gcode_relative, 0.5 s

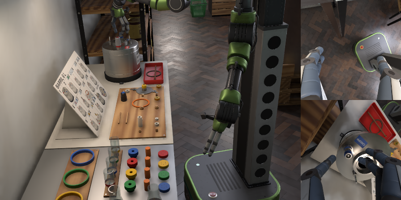R 501 -559 254, -5 8 -100, -57 81 10, 63, tips 0 -46 146, 12 43 147, -12 25 147. L 240 339 12, 21 -27 -94, -52 -84 12, 126, tips 0 75 145, 12 -74 147, -12 -74 147. Base. Camera 670 1498 868, -14 -87 -47, -98 19 -6

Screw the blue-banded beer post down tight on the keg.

T1 G91 G1 X1.3 Y-3.1 Z0.1 A-0.8 B-0.3 C2.3 S34.3
T1 M100 (thumb) 0.0 13.6 0.1
T1 M100 (index) 0.0 -11.8 -0.4
T1 M100 (middle) 0.0 -1.4 -0.5
